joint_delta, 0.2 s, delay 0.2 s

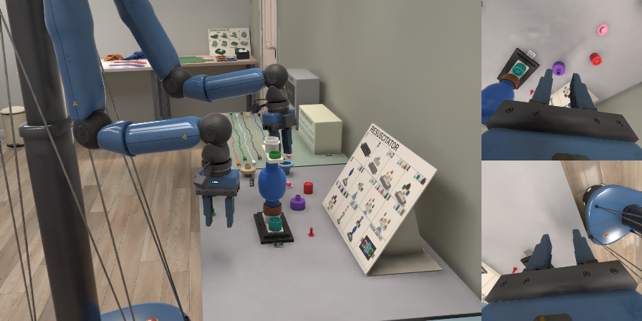R joints 15 -3 102 0 -100 -99, 408 -303 111, 0 0 -100, -99 11 0, 40. L joints -17 22 80 3 -96 -30, 566 54 164, 9 -9 -99, 74 68 1, 33. Torso joints 816. Base. Camera 532 -1345 623, -6 94 -33, 100 6 -3

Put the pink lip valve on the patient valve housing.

L587487400518624427492 B500500500
